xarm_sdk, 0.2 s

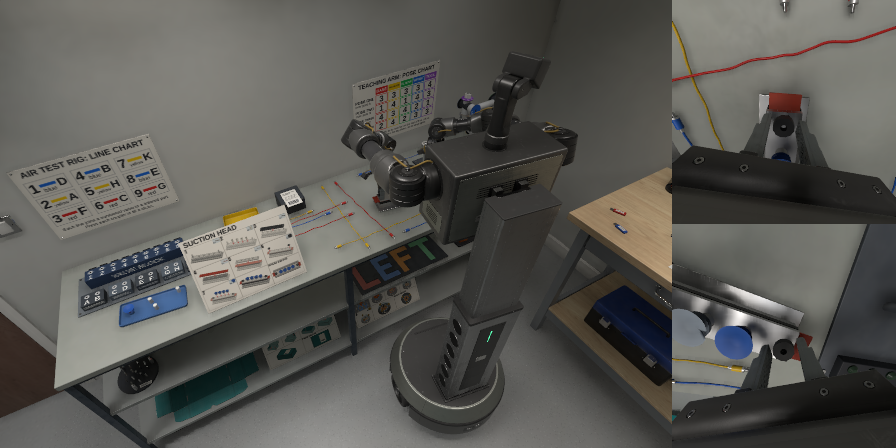R 569 -125 78, 0 0 -100, 53 -85 0, 35. L 574 132 78, 0 0 -100, 99 -17 0, 35. Base. Camera -737 676 1248, 70 -17 -69, -29 -95 -7
right.set_servo_cartesian([568.7, -124.6, 78.2, 179.9, -0.1, 32.2])
right.set_gripper_position(273)
left.set_servo_cartesian([574.1, 131.8, 77.9, 179.9, 0.0, 80.1])
left.set_gripper_position(271)
base.move(0.0, 0.0, 0.0)

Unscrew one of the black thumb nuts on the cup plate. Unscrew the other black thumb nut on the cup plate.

right.set_servo_cartesian([568.9, -124.6, 78.0, 179.9, -0.1, 4.7])
left.set_servo_cartesian([574.3, 131.8, 77.7, 179.9, 0.0, 52.6])
